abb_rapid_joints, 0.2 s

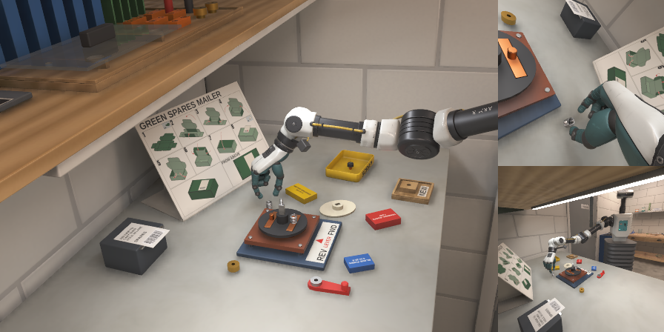R joints 40 48 48 54 -64 -30, 512 -639 908, 0 1 -100, 100 -5 0, 16, tips 15 25 124, 15 68 125, 6 43 74, -10 40 66, -22 39 60. Torso joints 377. Base. Camera 795 572 1620, -17 -88 -45, -97 23 -8
MoveAbsJ [39.8,48.0,48.4,53.8,-64.0,-30.2], vmax, fine, tool0;
g_MoveTo 15.6;
Set_thumb [14.8,25.3,124.3];
Set_index [15.1,68.5,125.2];
Set_middle [6.1,43.2,74.0];
Set_ring [-9.9,40.0,65.6];
Set_little [-21.7,38.9,59.6];
Set_torso [376.7];
Set_base [0.0,0.0,0.0];

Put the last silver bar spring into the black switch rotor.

MoveAbsJ [39.8,47.9,48.4,53.5,-63.8,-30.4], vmax, fine, tool0;
g_MoveTo 15.4;
Set_thumb [14.8,24.8,124.3];
Set_index [14.9,68.0,125.2];
Set_middle [5.7,43.7,73.7];
Set_ring [-9.9,39.8,65.3];
Set_little [-21.3,39.0,59.1];
